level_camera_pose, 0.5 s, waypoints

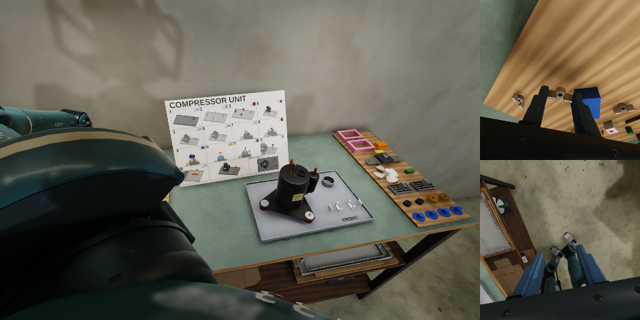R 470 275 -105, -1 100 -1, 12 -1 -99, 48. L -533 496 472, -24 95 -19, 62 0 -79, 35. Base. Head 48 41. Camera 553, 0 66 75, 100 0 0
R618569224499600499512499401048 L367624368476595481562500421035 B500500500 E500500

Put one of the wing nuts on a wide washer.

L411606369497600503539503408000
